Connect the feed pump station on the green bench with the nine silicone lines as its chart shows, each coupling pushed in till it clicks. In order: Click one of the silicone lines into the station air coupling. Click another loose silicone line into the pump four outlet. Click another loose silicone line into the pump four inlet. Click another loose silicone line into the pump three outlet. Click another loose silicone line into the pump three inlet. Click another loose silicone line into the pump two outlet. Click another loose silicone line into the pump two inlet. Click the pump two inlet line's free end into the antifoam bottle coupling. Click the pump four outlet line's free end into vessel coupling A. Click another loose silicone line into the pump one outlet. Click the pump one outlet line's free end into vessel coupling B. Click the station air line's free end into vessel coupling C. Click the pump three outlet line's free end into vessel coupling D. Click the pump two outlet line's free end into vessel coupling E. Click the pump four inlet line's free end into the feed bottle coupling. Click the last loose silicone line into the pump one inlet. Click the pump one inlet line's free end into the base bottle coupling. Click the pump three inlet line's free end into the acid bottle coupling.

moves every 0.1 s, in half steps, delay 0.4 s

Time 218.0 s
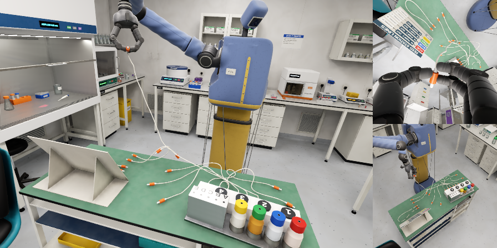C522 R431513500509596472590504542006t500485658i515512660m485514660e419455629

R427570529505542489500e478550526
R426572530507546490500e478554524
R427576531508548491500e478556519
R431578534508548491500e480556520
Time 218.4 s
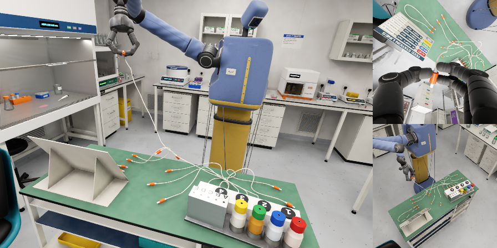C522 R423520502508596473594501533006t500485658i515512660m485514660e416460631

R432578535507548493500e481556519
R432580535506548494500e484552518
R433582533508550495500e485550512
R434584531508550495500e487544508
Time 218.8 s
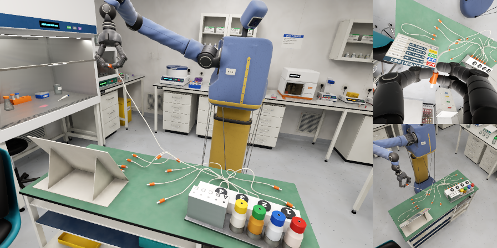C522 R406537509508596475600492500006t500485658i515512660m485514660e412470637

R437586531508550495500e490540505
R442588531508550495500e491538503
R444590531508550498500e491536499
R447588527507548500500e493530493
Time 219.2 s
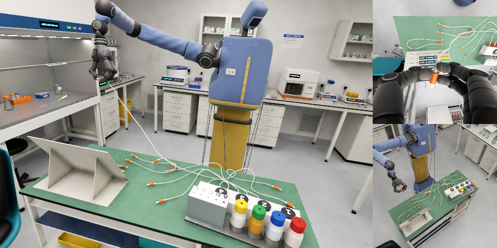C522 R391556516505597478592487463006t500485658i515512660m485514660e408481641

R448592526509550501500e493528488
R448594526509550501500e494526484
R448592526508550503500e494522480
R449594527507550504500e496516473
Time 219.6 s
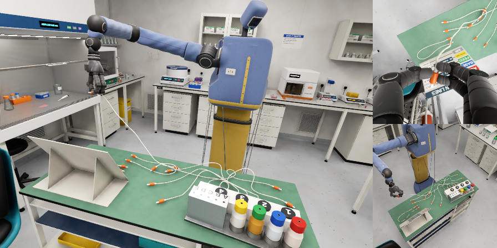C522 R377576523501599483572488431006t500485658i515512660m485514660e406489642

R454596523506548506500
R458598521507548507500
R459600519507550507500
R464594515506546509500
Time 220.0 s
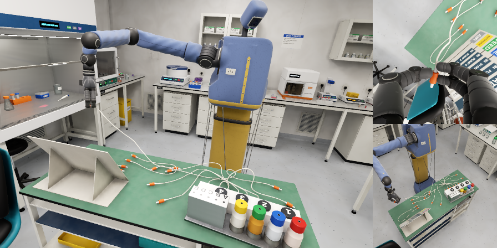C522 R365597529496599491541493409006t500485658i515512660m485514660e405494639

R470582514505534508500
R478564512503520507500e496538466
R487542508e495540485
R493526507499502502500e497530493
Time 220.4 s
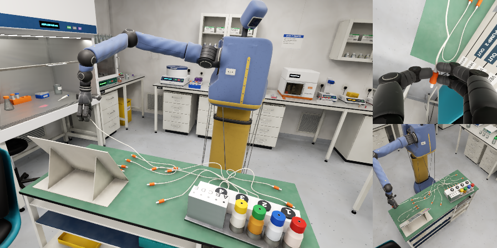C522 R356616533490600498510499401006t500485658i515512660m485514660e404498631

R498508503t500514491i500488493m500487493
Rt500511494i500490495m500490495
R506494499499500502500
R504496500
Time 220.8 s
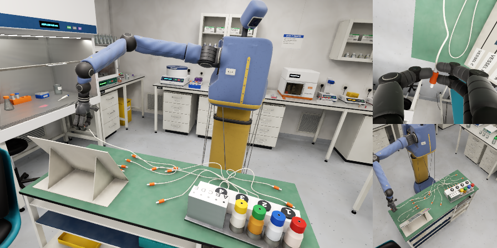C522 R349633536487599504492503400006t500485658i515512660m485514660e403505625

hold
hold
hold
hold
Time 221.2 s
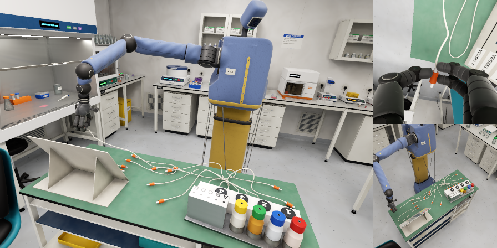C522 R349633536486599503492502400006t500484658i515512660m485514660e403506625

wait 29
R498496503
R495496504
R494496506e499510490
R493498507e499514487
R493498507e499510490
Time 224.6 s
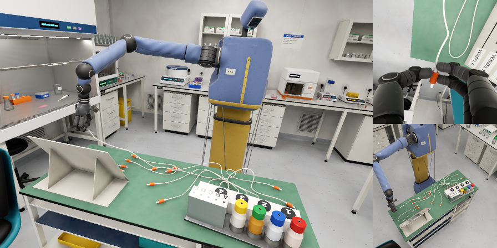C522 R349633536486599503492502400006t500484658i515512660m485514660e403506625

R492496505e499510490
R491496506e499510490
R493498507e499512490
R494496506
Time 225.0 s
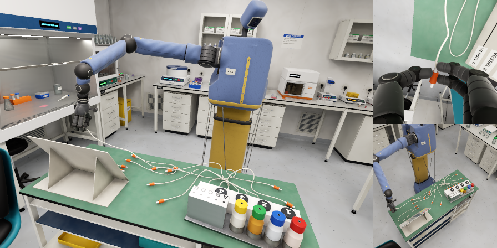C522 R347634537486599503492502400006t500484658i515512660m485514660e403507625

R493498507
R493498507
R491496506
R491496506e499512490
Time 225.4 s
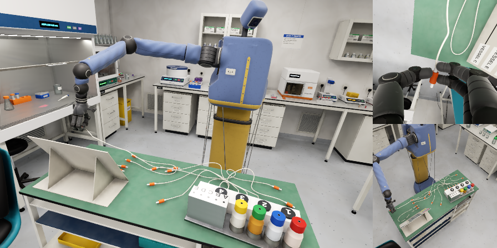C522 R344634537486599503492502400006t500484658i515512660m485514660e403509626

R492496505e499516490
R494498506
R494496506
R494496506
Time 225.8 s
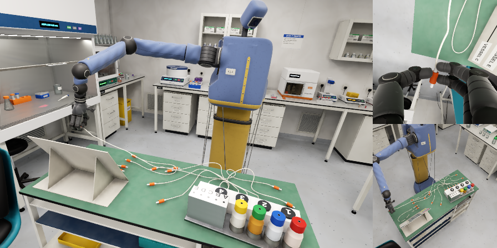C522 R343634538486599503492502400006t500484658i515512660m485514660e403509626

R493496507
R493496507
R493496507e499514490
R494498506
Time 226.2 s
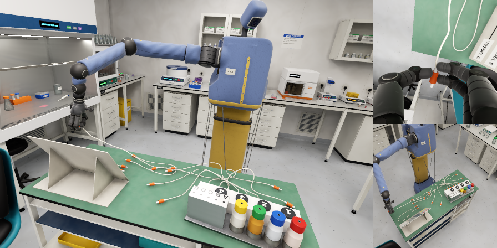C522 R340634539486599503492502400006t500484658i515512660m485514660e403511626

R491498506
R492496505
R494496506
R494498506
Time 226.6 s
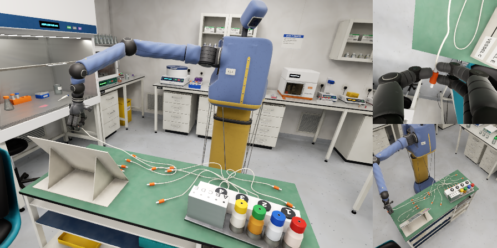C522 R338634540486599503492502400006t500484658i515512660m485514660e403512626

R493498507
R493496507
R491496506
R492496505
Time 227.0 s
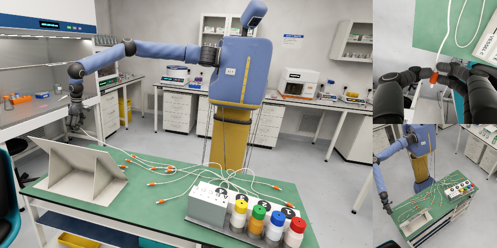C522 R335635541486599503492502400006t500484658i515512660m485514660e403513626

R494496506
R493496507
R493496507
R493496507
